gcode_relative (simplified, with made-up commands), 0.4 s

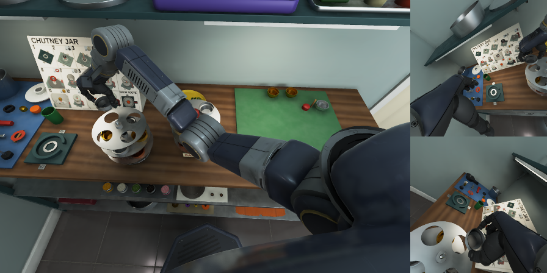R 609 122 221, 3 3 -100, 56 83 4, 32, tips 14 14 124, 16 77 125, 6 45 63, -10 43 56, -22 42 51. L 485 368 394, 0 0 -100, -100 0 0, 96, tips 15 12 123, 21 -106 124, 4 -106 125, -13 -107 122, -28 -104 102. Base. Head -22 57. Camera 99 -24 656, 50 -21 -84, -38 -92 0

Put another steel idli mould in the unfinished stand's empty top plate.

T1 G91 G1 X-16.3 Y1.6 Z-13.9 A-1.7 B1.4 C2.8 S16.8
